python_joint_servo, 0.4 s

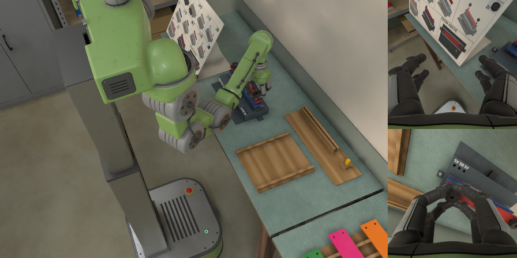R joints -32 4 47 66 111 158 23, 468 43 958, 0 0 -100, -50 87 0, 0, tips 19 -6 145, 18 5 145, -18 5 145, -18 -4 144. L joints -44 -61 14 140 88 118 -40, 254 307 955, 51 60 -62, 77 -64 0, 101, tips 18 59 146, 18 -58 147, -18 -58 146, -18 59 147. Torso joints 765. Base. Camera -43 -822 1999, 16 60 -78, 93 -36 -8
right.servo_j([-0.553, 0.073, 0.817, 1.145, 1.937, 2.759, 0.398])
right.gripper.move(0.000)
right.move_thumb(0.019, -0.006, 0.145)
right.move_index(0.018, 0.005, 0.145)
right.move_middle(-0.018, 0.005, 0.145)
right.move_ring(-0.018, -0.004, 0.144)
left.servo_j([-0.769, -1.057, 0.250, 2.445, 1.538, 2.054, -0.700])
left.gripper.move(0.101)
left.move_thumb(0.018, 0.059, 0.146)
left.move_index(0.018, -0.058, 0.147)
left.move_middle(-0.018, -0.058, 0.146)
left.move_ring(-0.018, 0.059, 0.147)
torso.move(0.765)
base.move(0.000, 0.000, 0.000)

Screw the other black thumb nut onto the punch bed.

right.servo_j([-0.548, 0.136, 0.661, 1.278, 1.814, 2.894, 1.162])
right.move_thumb(0.017, 0.009, 0.137)
right.move_index(0.020, -0.016, 0.133)
right.move_middle(-0.016, -0.015, 0.134)
right.move_ring(-0.015, 0.012, 0.135)
left.servo_j([-0.772, -1.057, 0.251, 2.444, 1.535, 2.060, -0.702])
left.move_thumb(0.018, 0.058, 0.146)
left.move_index(0.018, -0.058, 0.146)
